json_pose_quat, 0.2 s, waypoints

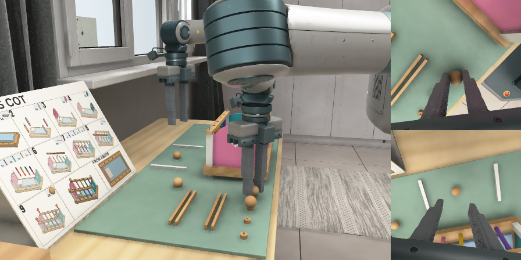R 668 -39 137, -1 0 -100, -35 -94 0, 49. L 409 195 34, 0 0 -100, -65 -76 0, 25. Base. Camera 343 985 374, 25 -94 -24, -97 -25 0
{"right": {"position": [0.668, -0.039, 0.137], "rotation": [0.001, -0.984, 0.176, 0.007], "gripper": 0.049}, "left": {"position": [0.409, 0.195, 0.034], "rotation": [0.002, 0.937, -0.349, 0.000], "gripper": 0.025}, "base": [0.000, 0.000, 0.000]}

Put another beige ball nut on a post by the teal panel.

{"right": {"position": [0.673, -0.039, 0.082], "rotation": [0.002, -0.986, 0.169, 0.000]}, "left": {"gripper": 0.016}}
